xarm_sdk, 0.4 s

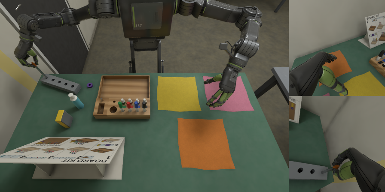R 256 -661 166, 2 -5 -100, 73 -69 5, 7, tips 15 34 124, 24 54 125, 7 57 126, -10 41 57, -22 41 52. L 521 256 204, -5 -46 -89, -99 11 0, 96, tips 15 12 123, 21 -106 124, 4 -106 125, -13 -107 122, -28 -104 102. Base. Camera 858 -33 760, -51 0 -86, 4 100 -2
right.set_servo_cartesian([256.2, -661.1, 165.7, 177.3, 1.6, 46.6])
right.set_gripper_position(58)
right.move_thumb(15.5, 34.0, 124.4)
right.move_index(23.8, 54.2, 125.1)
right.move_middle(6.8, 56.9, 125.7)
right.move_ring(-9.7, 41.4, 57.0)
right.move_little(-21.8, 41.2, 51.8)
left.set_servo_cartesian([521.3, 255.8, 203.9, -179.8, -27.4, -96.7])
left.set_gripper_position(850)
left.move_thumb(15.1, 12.0, 123.1)
left.move_index(21.1, -105.6, 124.2)
left.move_middle(4.0, -106.2, 125.3)
left.move_ring(-12.5, -106.9, 121.5)
left.move_little(-28.1, -104.4, 102.2)
base.move(0.0, 0.0, 0.0)

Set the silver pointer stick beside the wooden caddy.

right.set_servo_cartesian([256.9, -661.1, 209.0, 177.3, 1.6, 46.6])
right.set_gripper_position(0)
right.move_thumb(15.5, 46.0, 120.4)
right.move_index(22.9, 50.8, 123.6)
right.move_middle(5.8, 48.9, 121.7)
right.move_ring(-10.7, 42.5, 55.7)
right.move_little(-21.4, 41.1, 51.8)
left.set_servo_cartesian([521.4, 256.1, 203.8, -179.8, -27.4, -96.7])
base.move(0.0, 0.2, 0.0)
